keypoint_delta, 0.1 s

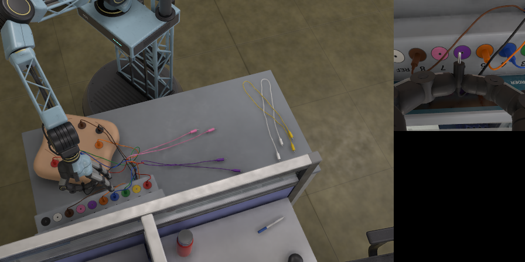R -315 1611 621, 13 96 -26, 95 -4 30, 4, tips 0 -15 157, 30 96 176, 0 12 160, -30 95 176. Base. Camera 1811, 5 88 48, 100 -6 0

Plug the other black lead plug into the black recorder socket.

R435509465536488477524487481t500511494i500500500m500482490r500500500 B500500500
